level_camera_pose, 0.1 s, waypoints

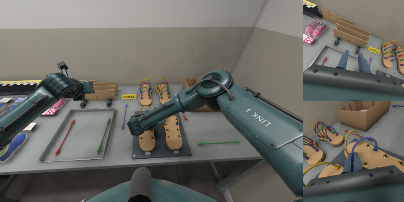R 60 476 423, 56 48 67, 76 1 -65, 4. L -306 326 450, -18 63 76, 97 -2 24, 30. Base. Camera 541, 0 65 76, 100 0 0
R515619356556548567576501435004 L424581362482563576597498524030 B500500500

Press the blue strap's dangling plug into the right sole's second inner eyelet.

R515624355555552565577500436000 L424582363483563576597499524030
